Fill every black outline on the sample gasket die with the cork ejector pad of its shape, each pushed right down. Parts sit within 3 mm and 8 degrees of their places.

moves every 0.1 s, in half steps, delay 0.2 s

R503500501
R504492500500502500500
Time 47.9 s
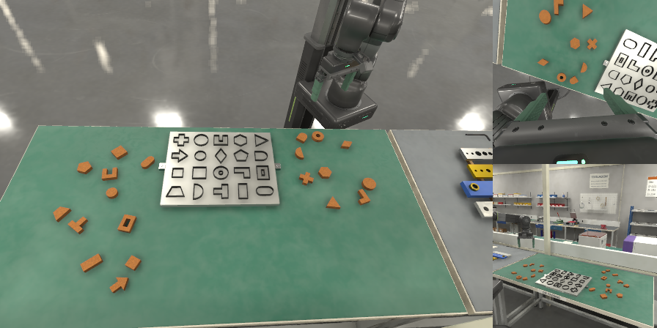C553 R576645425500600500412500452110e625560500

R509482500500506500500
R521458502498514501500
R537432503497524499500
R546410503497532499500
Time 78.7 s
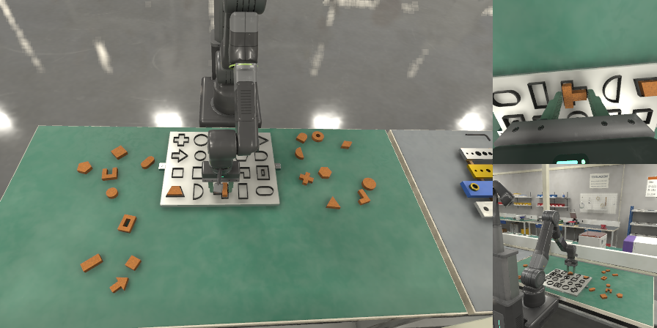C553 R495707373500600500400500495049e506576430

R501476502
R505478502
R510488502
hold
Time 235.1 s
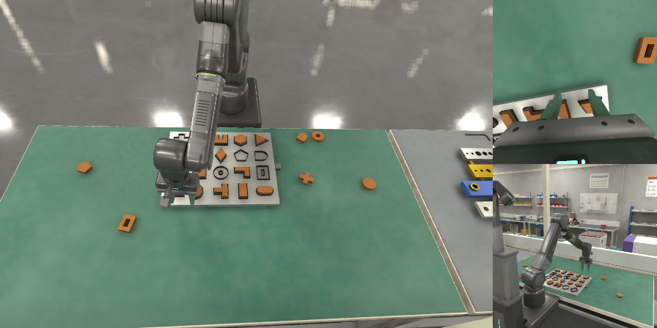C553 R464700357501600500400501508051e490581422

R399500467498508501500
R404500469498508501500
R418502474498506501500
R435506479500504500500
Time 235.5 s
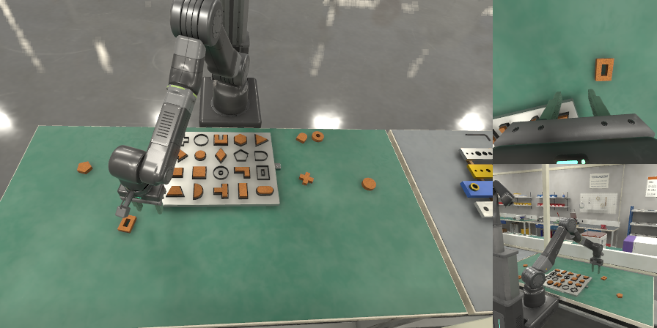C553 R442700349501600500401501514051e479589415

R458504486501504502500
R480502494
R493498499
hold
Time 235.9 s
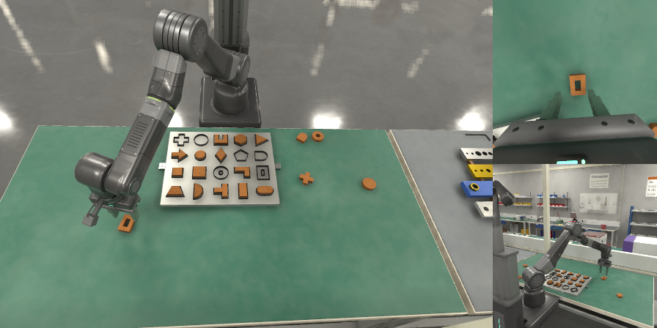C553 R428701344501600501401501517051e471596411

hold
hold
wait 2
R505498502
hold
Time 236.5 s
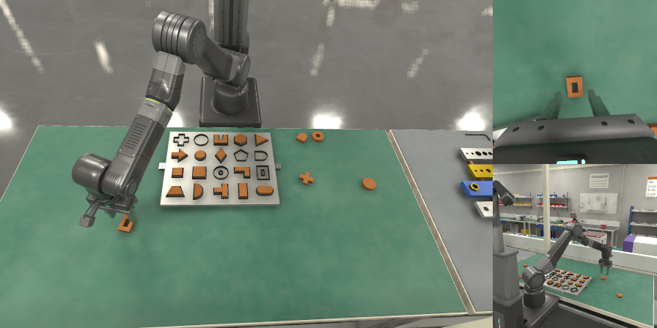C553 R426702343500600501402500518051e470597410

hold
hold
R503504503
R503512503
R501524502498502501500
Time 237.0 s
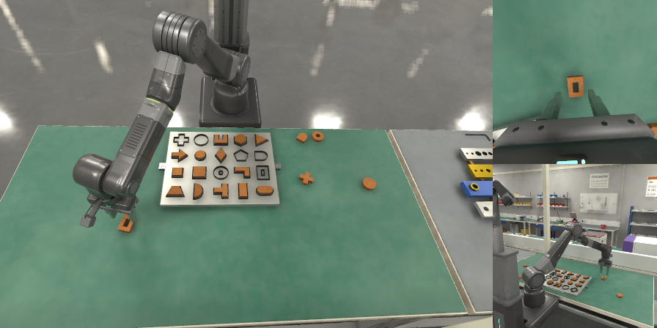C553 R426701343500600501402500518051e470596410

R501534502
R501534502
R503530501
R502520504
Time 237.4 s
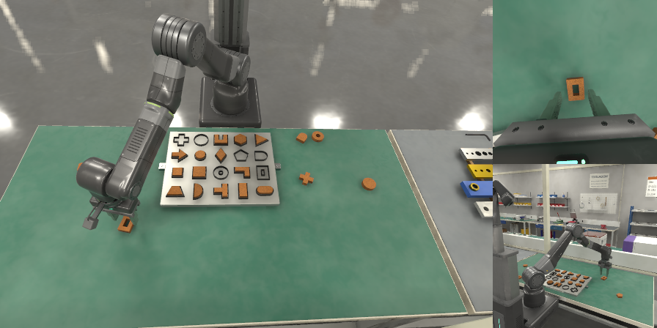C553 R426707344500600500402500519051e470598409

R501510502
R501502502
hold
R503498501500500500460
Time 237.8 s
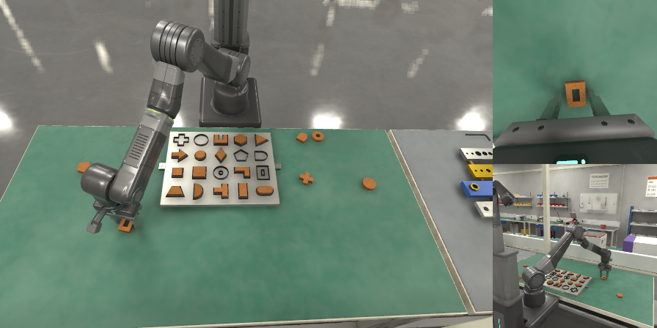C553 R426711344500600500402500519051e469600407

R503498501500500500460
R501498502500500500460
R502498504500500500460
R502498504500500500490
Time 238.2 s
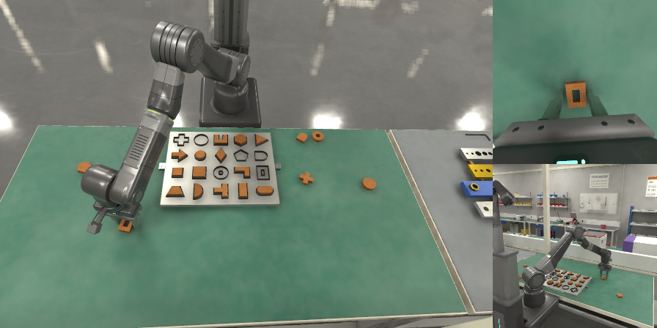C553 R426712343500600500402500519047e469601407

R503498501500500500490
R501498502500500500490
R501498502
hold
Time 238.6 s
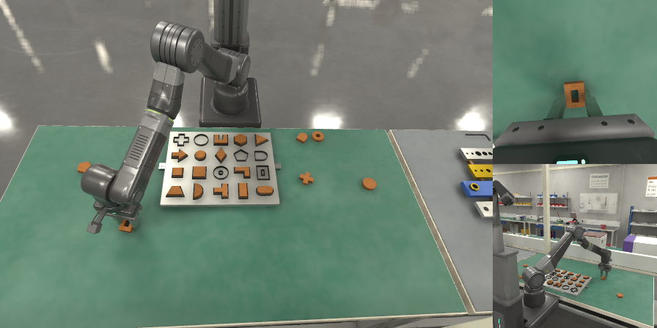C553 R426712344500600500402500519035e469601407

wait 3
R503486503
R506474504
R523456512
R543446522500498500500
R568450533500496500500
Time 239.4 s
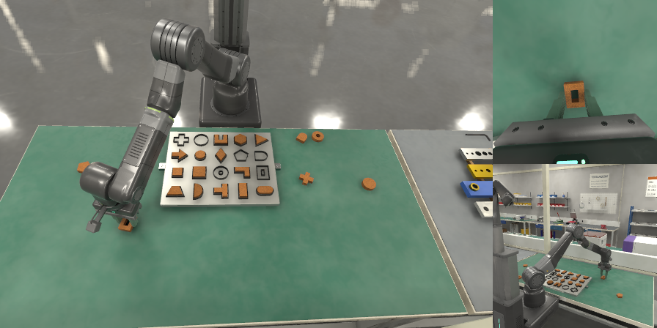C553 R427709344500600500402500519035e470599408

R587466542500494500500
R595482545500494500500
R598492546500494500500
R597498548502494499500
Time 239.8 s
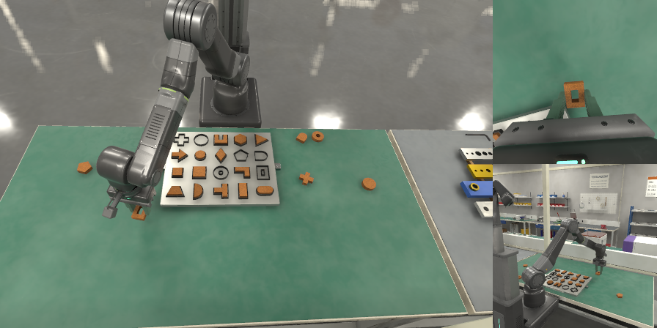C553 R440700350500600500401500516035e478588416

R597498548502492499500
R596498546499492498500
R596498546499494498500
R597498548500494500500
